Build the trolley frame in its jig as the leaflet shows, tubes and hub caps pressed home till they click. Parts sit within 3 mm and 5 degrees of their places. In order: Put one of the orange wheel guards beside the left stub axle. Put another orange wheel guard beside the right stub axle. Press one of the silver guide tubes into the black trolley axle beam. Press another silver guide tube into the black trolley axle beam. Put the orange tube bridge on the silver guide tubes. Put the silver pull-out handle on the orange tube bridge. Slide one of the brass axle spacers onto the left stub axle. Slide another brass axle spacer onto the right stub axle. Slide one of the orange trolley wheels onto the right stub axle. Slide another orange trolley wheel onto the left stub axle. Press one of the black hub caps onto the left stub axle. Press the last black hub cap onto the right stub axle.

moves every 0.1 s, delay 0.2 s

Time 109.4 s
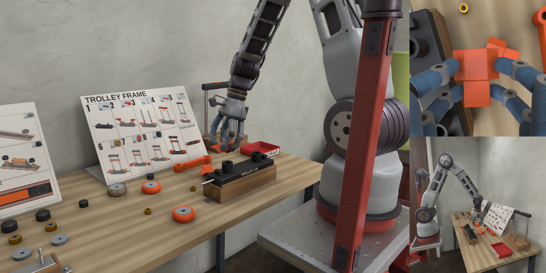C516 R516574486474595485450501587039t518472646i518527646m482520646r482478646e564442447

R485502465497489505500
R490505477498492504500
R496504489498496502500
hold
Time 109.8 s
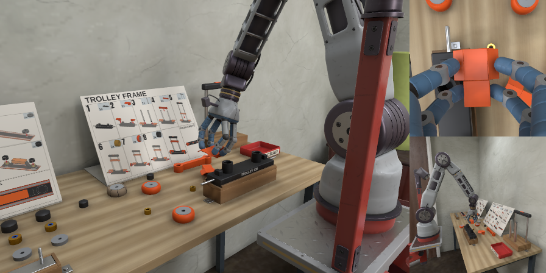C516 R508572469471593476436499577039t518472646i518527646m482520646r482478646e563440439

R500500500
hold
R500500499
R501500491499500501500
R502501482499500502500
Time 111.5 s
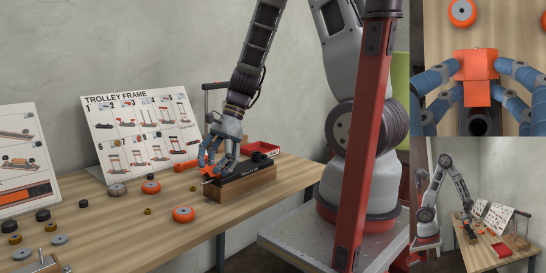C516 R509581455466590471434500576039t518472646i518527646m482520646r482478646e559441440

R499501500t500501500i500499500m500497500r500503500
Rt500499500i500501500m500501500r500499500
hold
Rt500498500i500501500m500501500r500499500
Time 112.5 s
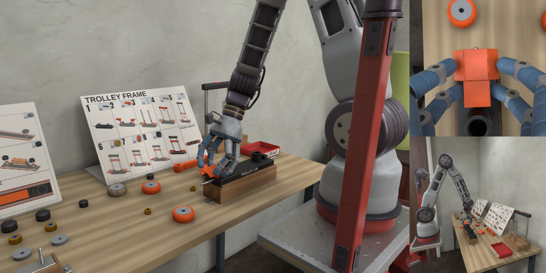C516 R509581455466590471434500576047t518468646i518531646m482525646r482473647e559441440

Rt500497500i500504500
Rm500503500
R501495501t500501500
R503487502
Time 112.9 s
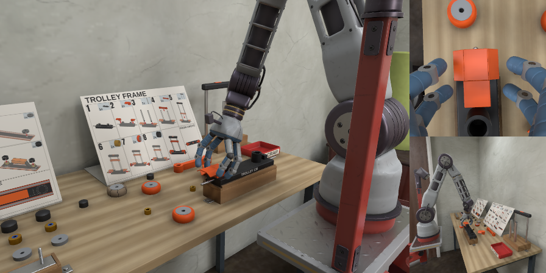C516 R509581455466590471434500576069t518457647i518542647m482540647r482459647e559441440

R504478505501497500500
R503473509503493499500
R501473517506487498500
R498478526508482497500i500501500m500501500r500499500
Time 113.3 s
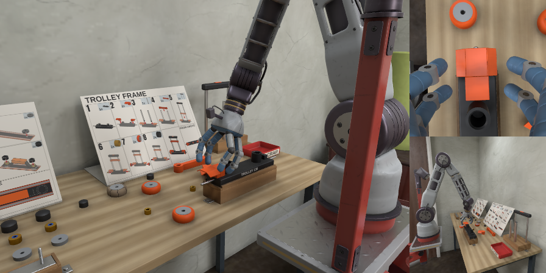C516 R510576456467590471433499575068t518458647i518542647m482541647r482459647e563439437

R496487534509478496500t500499500r500498500
R495496538509476495500
R495505540507475496500m500501500r500499500
R494513540504475496500
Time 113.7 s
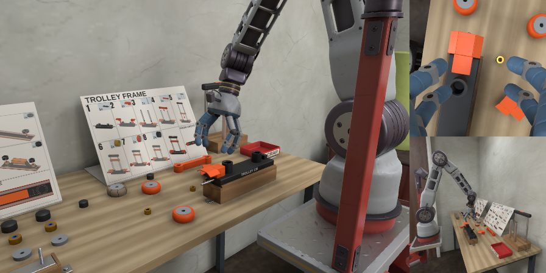C516 R510567466477594474417495556068t518458647i518542647m482542647r482458647e565438435

R494519541502475496500
R493523541502474497500
R494526539501475498500
R494528536500477498500
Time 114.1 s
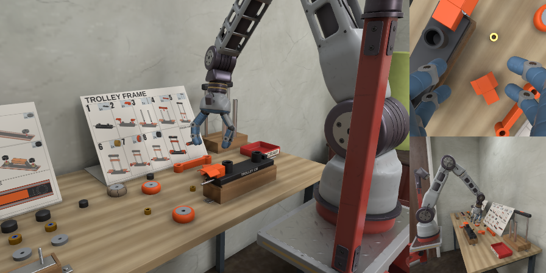C516 R507571483492596475402497522069t518457647i518542647m482542647r482457647e555445447

R495524529500481499500
R496518519500486499500
R498514509501492500500
R499515501
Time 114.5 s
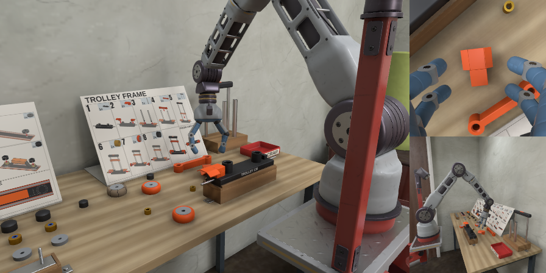C516 R505582498503596474401500488070t518457647i518542647m482542647r482457647e545456462

R500512497
hold
hold
R500501500
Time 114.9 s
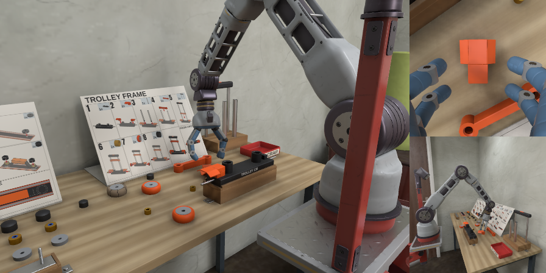C516 R505588500505597474402500481070t518457647i518542647m482542647r482457647e542460465

R501507498
R501513495500501500500t500502500i500498500m500498500r500502500
R501518493t500501500i500499500m500499500r500501500
R501520494t500504500i500494500m500494500r500506500
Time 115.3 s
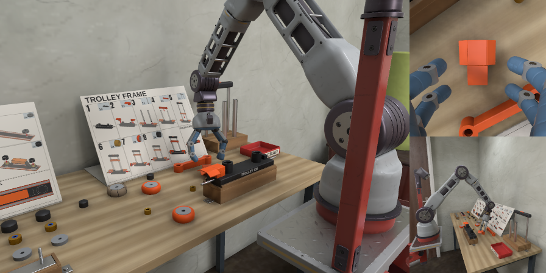C516 R505590500505597475402500481070t518457647i518542647m482542647r482457647e542460465

R501519495t500501500i500499500m500499500r500501500
R501516496t500501500i500498500m500498500r500502500
R501510497t500505499i500493499m500493499r500507499
Rt500501500i500499500m500499500r500501500
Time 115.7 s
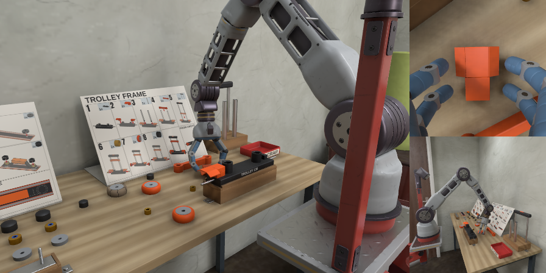C516 R505597497504597475402500482063t518459647i518539647m482539647r482461647e539463467

Rt500501500i500501500
Rt500501500i500499500m500499500r500501500
Rt500505500i500495500m500495500r500505500
Ri500495500m500495500
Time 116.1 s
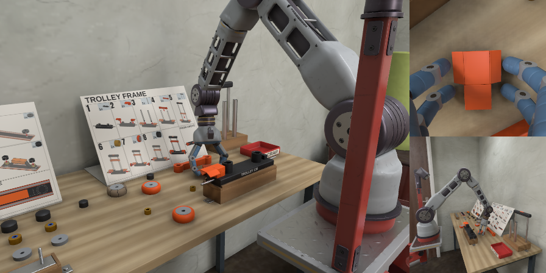C516 R505600496505597475402500482060t518461647i518537647m482537646r482463646e538464468

Rt500505500i500495500m500495500
Rt500499500i500500499m500495500r500505500
Rt500499500m500495500
Rm500495500r500505500
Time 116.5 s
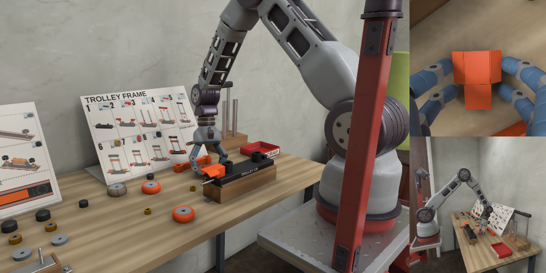C516 R505600496505597475402500482053t518465647i518534647m482532646r482467646e538464468

Rm500495500r500505500
Ri500500501m500495500
Rm500495500r500504500
Rm500495500r500504500
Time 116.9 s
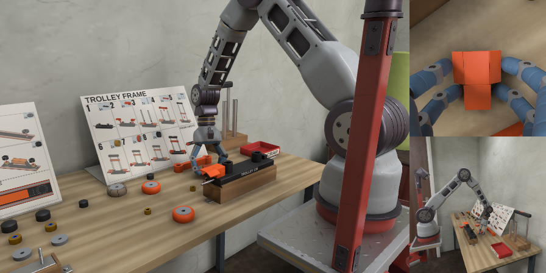C516 R505600496504597475402500482055t518464647i518535646m482526646r482472646e538464468

Rm500495500r500504500
Rm500495500r500504500
Rm500499500r500504500
Rt500502500i500497500m500498500r500502500
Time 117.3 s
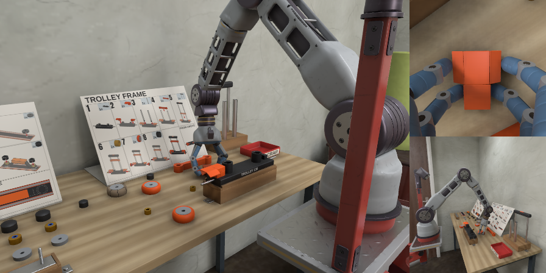C516 R505600496504597475402500482055t518464647i518535647m482521647r482476647e538464468

Rt500506499i500492498m500493497r500506498
Rt500509498i500487497m500488495r500511496
Rr500512496
R500498500i500489498m500489497
R500490500
R500482500r500511497
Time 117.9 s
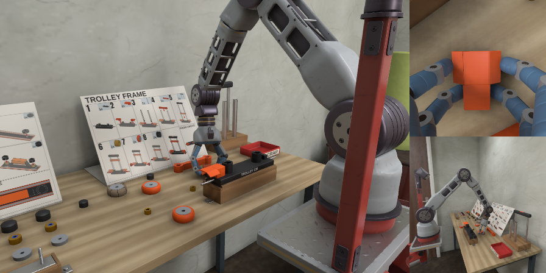C516 R505600496504597475402500482051t518465646i518533646m482520646r482478646e538464468

R500477500
R500478500
R500485500
hold
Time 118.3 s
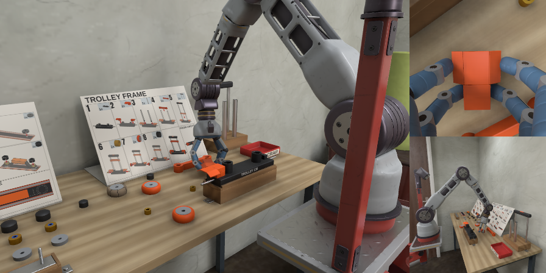C516 R505594496504597475402500482051t518465646i518533646m482520646r482478646e541461465

hold
hold
R500495500500499500500
R501490500500498500500
R505488500500493500500
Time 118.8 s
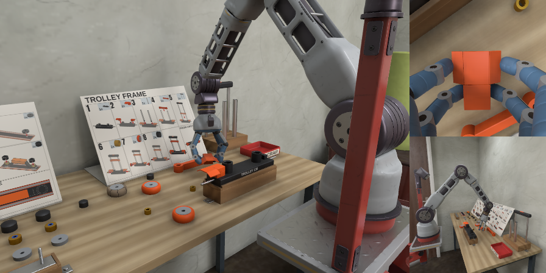C516 R505590496504597475402500482051t518465646i518533646m482520646r482478646e542459464

R510489500500486500500
R516487500500479500500
R521484500500475500500
R525483500499473499500
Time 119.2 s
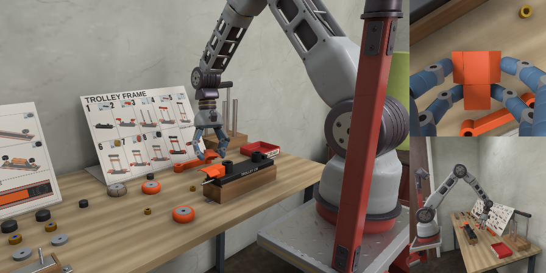C516 R508585496507597475404500471051t518465646i518533646m482520646r482478646e544456461

R525483500499472499500
R524484501500471500500
R523484501500471500500
R522485500500472500500
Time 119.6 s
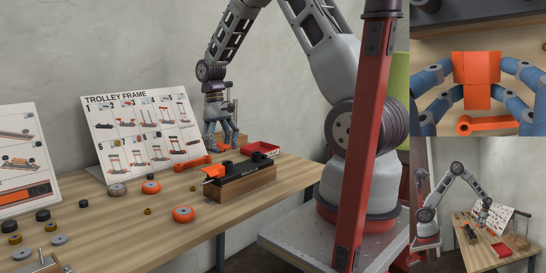C516 R518579497516596479422499437051t518465646i518533646m482520646r482478646e549452457

R522487500500472500500
R522488500500472499500
R521490499499472499500
R521492499499472500500
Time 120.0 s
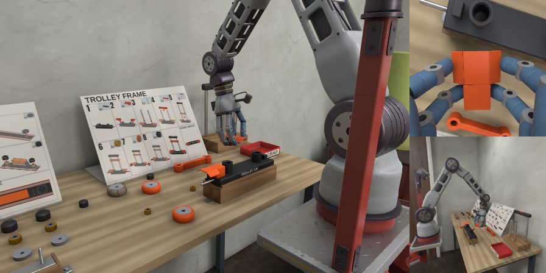C516 R527572497522597487455499411051t518465646i518533646m482520646r482478646e554446451

R521494499500471500500
R521495498500471500500
R522497497500472500500
R523500497500472500500
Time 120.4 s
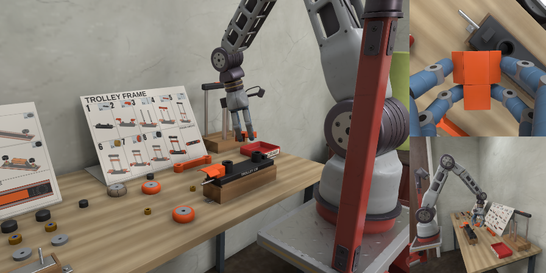C516 R537569497526597497495498400051t518465646i518533646m482520646r482478646e560442445

R523502496500472499500
R523505496500472499500
R522506495500473500500
R518507496500477500500
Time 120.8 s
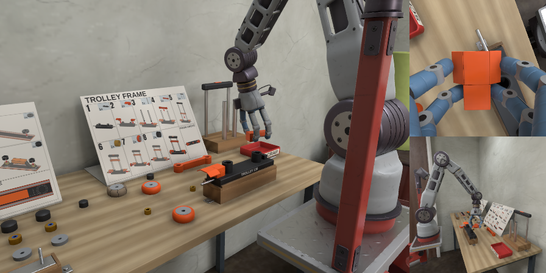C516 R546569496525597507536498407051t518465646i518533646m482520646r482478646e566439439

R512507497500483500500
R506509498500490500500
R502510499500495500500
R500507500
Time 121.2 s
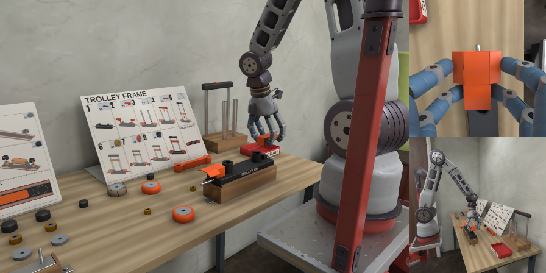C516 R554572495521597515565497424051t518465646i518533646m482520646r482478646e570437436

R500503500
hold
hold
R499506499501501501500
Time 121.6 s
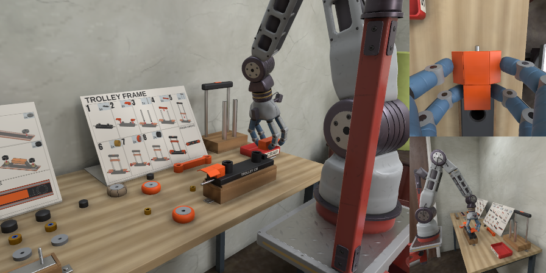C516 R554575495520597516568497427051t518465646i518533646m482520646r482478646e570438437

R499512498502502502500
R499513498
R500511499
R500512499
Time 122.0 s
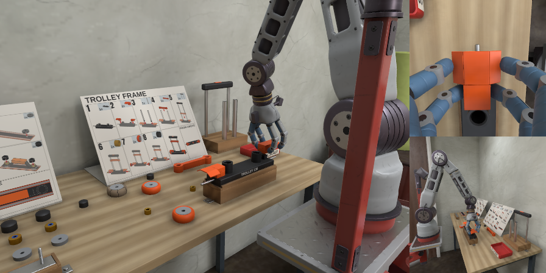C516 R554578494519597517567500426051t518465646i518533646m482520646r482478646e569438439

R500512500
hold
R500502500
hold
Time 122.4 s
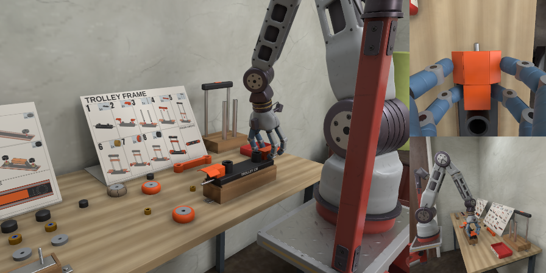C516 R554583494519597517567500426051t518465646i518533646m482520646r482478646e566440443

hold
hold
R500501500t500506499i500492499m500492498r500508498
Rt500502500i500497500m500497500r500503500
R500501500t500499500i500501500m500501500r500499500
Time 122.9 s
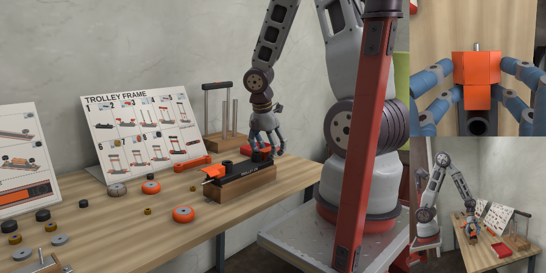C516 R554583494519597517567500426051t518465646i518533646m482520646r482478646e566440443

hold
Rt500499500i500501500m500501500r500499500
Rt500499500i500501500m500501500r500499500
Rt500497500i500503500m500504500r500497500
Rt500494500i500506500m500511500r500490500
Rt500491500i500509500m500520500r500480500
Rt500494500i500507500m500525500r500477500
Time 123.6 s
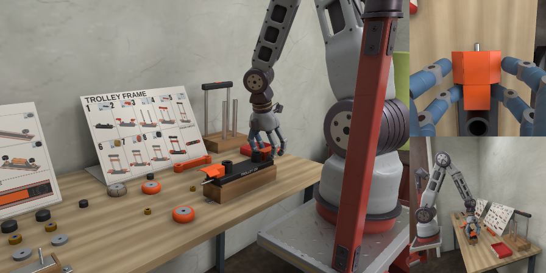C516 R554583494519597517567500426056t518463646i518535646m482522646r482476646e566440443

Ri500503500m500524499r500479499
R500498500t500503500i500497500m500498500r500503500
R499490499t500507500i500493500m500488500r500512500
R498482499501501500500t500510500i500490500m500487501r500513501
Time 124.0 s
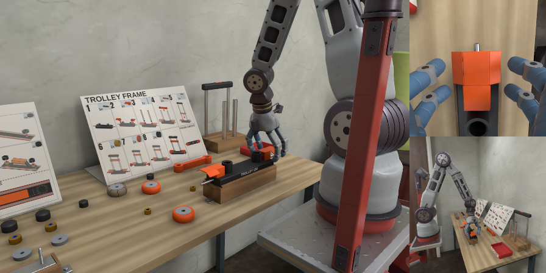C516 R554583494519597517567500426072t518455646i518543646m482545646r482454646e566440443

R498481500502504501500t500511500i500488500m500490500r500510500
R499484503502508502500t500511500i500488500m500491500r500510500
R500484509503514505500t500510500i500495500m500495500r500505500
R500482514505520507500t500505500i500495500m500495500r500505500
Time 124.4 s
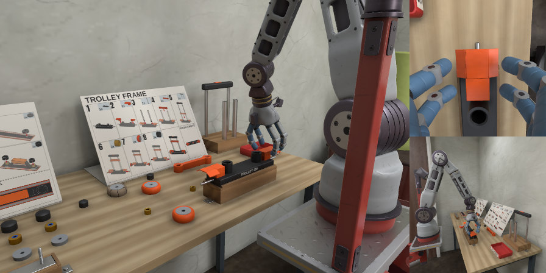C516 R553577494519597518565501424053t518465646i518534647m482534646r482465646e569438438

R500481517506524509500t500501500i500499500m500499500r500501500
R499481518506526510500t500503499i500493499m500494499r500506499
R499482518506526510500t500502500i500499500m500499500r500501500
R499484517505526510500t500501500i500499500r500501500
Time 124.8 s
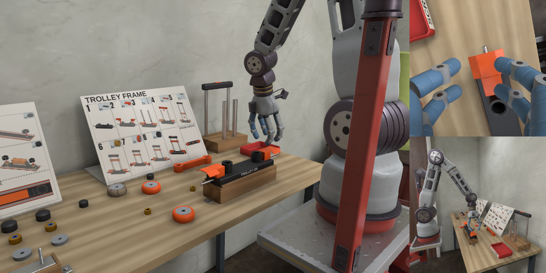C516 R553570499515597519542512410038t518473646i518527647m482528646r482472646e573436434

R499485517504526511500t500504499i500495498m500495499r500505499
R499487517504526511500t500500501i500501500m500499500r500501500
R498488517503527510500t500502500i500497500m500497500r500503500
R498489516502527510500t500498501i500503501m500501501r500499501
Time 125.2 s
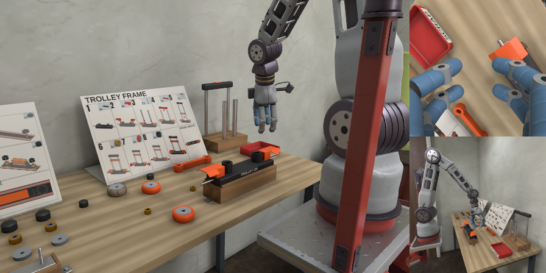C516 R552563507508597522502522402033t518475646i518524646m482526646r482474646e576436432

R498490516502526511500m500501501
R499491516502526511500
R498491517501527510500
R497492517499527510500
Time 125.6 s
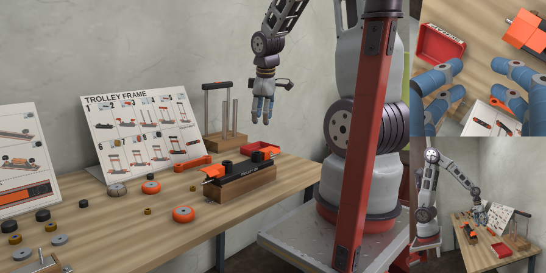C516 R551558513501597524461522411032t518476647i518524646m482524646r482476646e577436432

R497493516499527510500
R498493516499527510500
R497493517498527510500
R497494518497527510500
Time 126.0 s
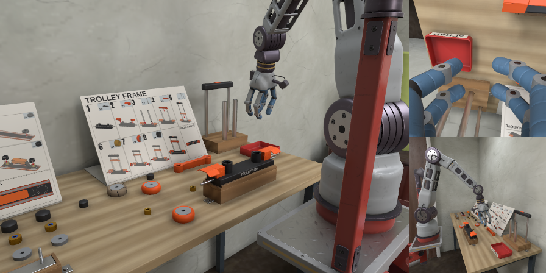C516 R550554521497597524427514433034t518475647i518525646m482525647r482475647e577436435

R497494518497527509500
R497494518497527508500
R496495518496527508500
R496495518496527508500
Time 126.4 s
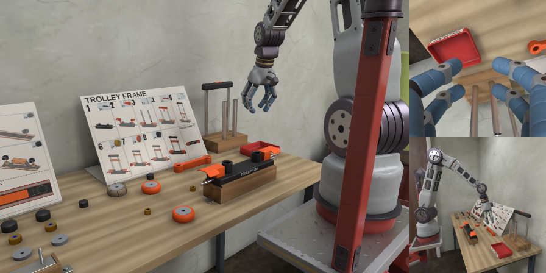C516 R548551528492597522405500467034t518475647i518525646m482525647r482475647e577438440

R496496519495527508500
R496496519495527508500
R496496520495527507500
R496496521494527506500
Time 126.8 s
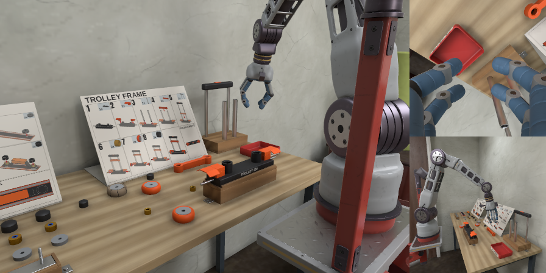C516 R546549536489598519401488507034t518475647i518525646m482525647r482475647e575440446

R496497522494528506500
R496496522494528506500
R496496522494528506500
R495497523494527505500
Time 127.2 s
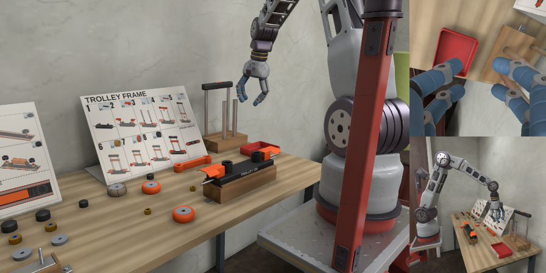C516 R544548544487598515414482547034t518475647i518525646m482525647r482475647e574443454

R495496524493527505500
R495496525493528505500
R495497526493528504500
R495496526493528504500
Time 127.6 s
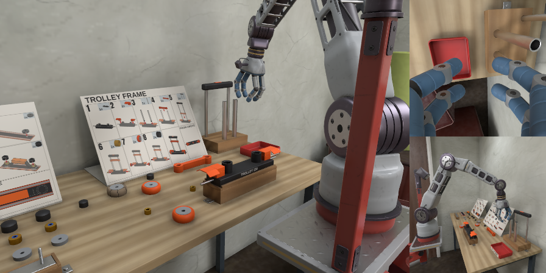C516 R542546554486598511441482579034t518475647i518525646m482525647r482475647e573448463

R496497526493528504500
R496496526494527504500
R496497525494527504500
R496498522494525504500
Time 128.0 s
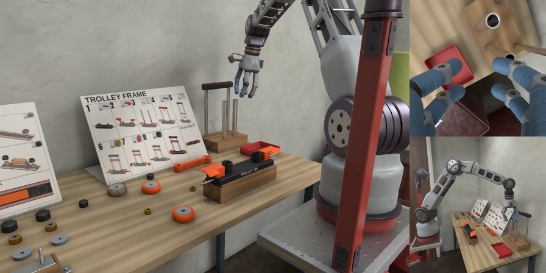C516 R540544565484598507479490597034t518475647i518525646m482525647r482475647e571455473

R497500516495520504500
R498502509497515503500
R500507504498508502500
R500513502
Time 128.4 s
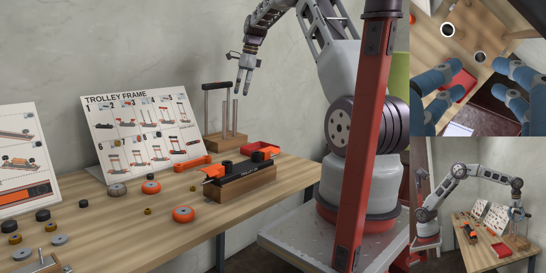C516 R538544574481598504514498599034t518475647i518525646m482525647r482475647e570462481

R500510500500501500500
R500503499
hold
hold
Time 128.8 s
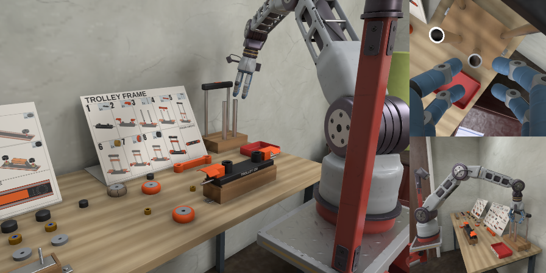C516 R538547575479598504522501598034t518475647i518525646m482525647r482475647e570464483

R500506499500499500500
R499512498t500502500i500499500m500498500r500502500
R499516499501499500500t500505500i500496500m500496500r500504500
R500517499t500511497i500486496m500485496r500515496
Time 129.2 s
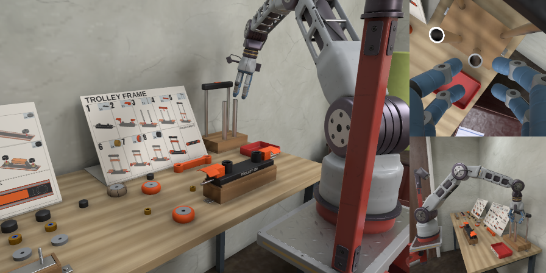C516 R538548575479598504522500598034t518475647i518525646m482525647r482475647e570464483

R500517500t500501500i500500501m500499500r500501500
R500514500t500499501i500500501m500500501r500499501
R500508500t500497501m500505502r500495502
R500503500
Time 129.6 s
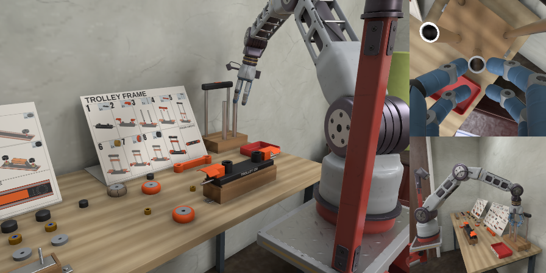C516 R538555574479598505521499598018t518483645i518517645m482516645r482484645e570465484

hold
Rt500504500i500496500m500496500r500504500
Ri500495500m500494500r500505500
Rt500505500i500495500r500505500
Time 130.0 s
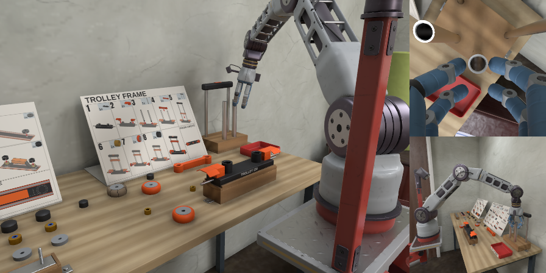C516 R538557574479598505521500598025t518480646i518521647m482521647r482480647e570465484

Rt500505500i500495500m500494500r500505500
Rt500502500i500498500m500494500r500505500
Rt500499500i500499500m500494500r500505500
Rm500494500r500505500
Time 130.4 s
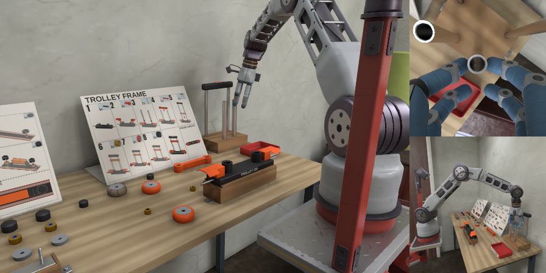C516 R538557574479598505521500598017t518484647i518517647m482515647r482485647e570465484

Rm500494500r500506500
Rm500494500r500506500
Rt500501499i500498499m500498499r500503499
Rt500519492i500473487m500476485r500524486
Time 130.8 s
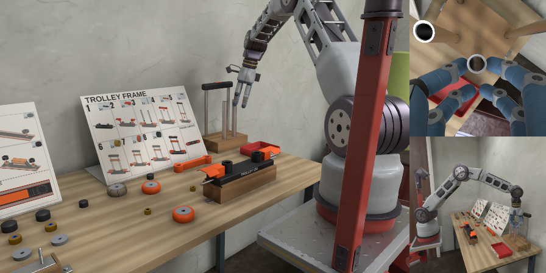C516 R538557574479598505521499598018t518483647i518517647m482508647r482491647e570465484

Rt500531483i500457472m500460469r500539470
R500497500t500527486i500463478m500465475r500534476
R500491500i500464478m500465475r500534476
R499486500m500465474r500535475
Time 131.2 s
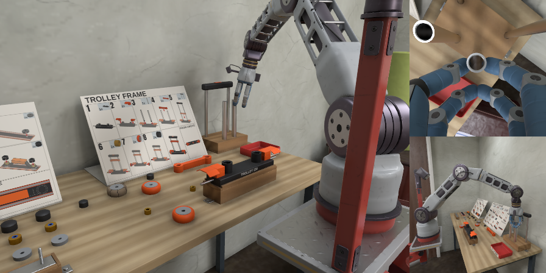C516 R538557574479598505521500598011t518486646i518513646m482504645r482494645e570465484

R499485500t500522486i500469477m500460468r500539469
R499489500t500493504i500508504m500501501r500499501
R499494500t500497504m500500501r500501501
Ri500508504m500500501r500502501
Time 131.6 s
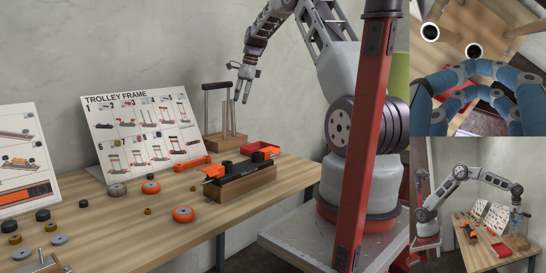C516 R538553574480598505521500598000t518494643i518503642m482504645r482495645e570464483

Rt500502501
Rt500505500
Rt500505500
Rt500514493i500480491m500476487r500524487
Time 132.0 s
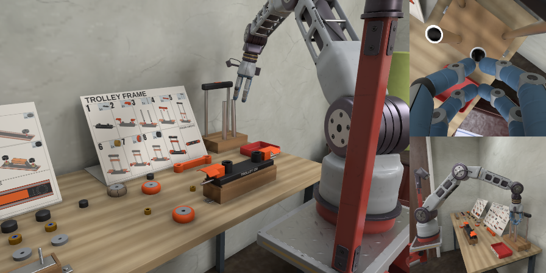C516 R538551574479598505521499598003t518491647i518509646m482507647r482493647e570464483

R500499500t500516490i500474486m500471482r500529482
R500495501t500506494i500486493m500484490r500515490
R500491501t500490500i500507500m500506498r500494498
R500489501t500481501i500518502m500519500r500481500
